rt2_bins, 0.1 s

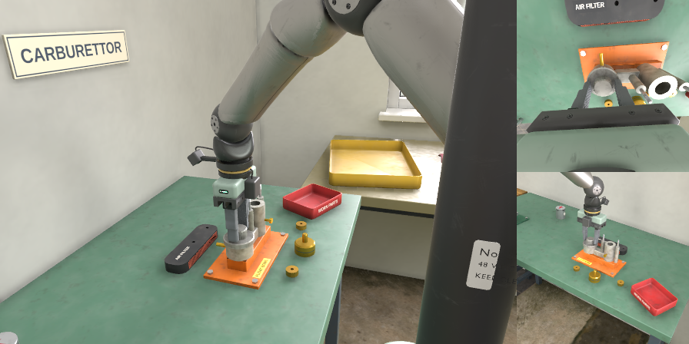R 313 490 96, -1 0 -100, 100 2 -1, 43. Camera -312 202 482, 87 33 -36, 35 -94 -3

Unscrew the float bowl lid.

0 128 128 128 128 128 94 154
